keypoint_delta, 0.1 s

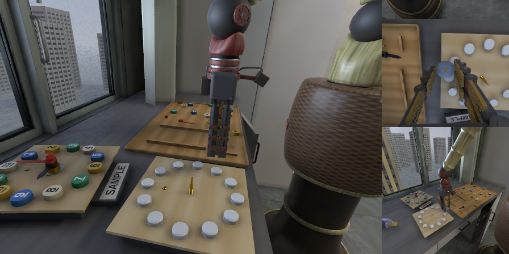R 77 223 423, 2 100 1, -11 1 -99, 39. Base. Camera 334, 2 39 92, 100 -5 0

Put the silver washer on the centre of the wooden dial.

R472489455496500461506499537 B500500500
